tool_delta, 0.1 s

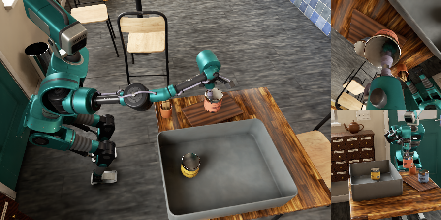R 181 709 650, 20 98 1, -43 10 -90, 0. Camera 915, -1 78 63, 100 2 0

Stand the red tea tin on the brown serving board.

R482484540499497495500
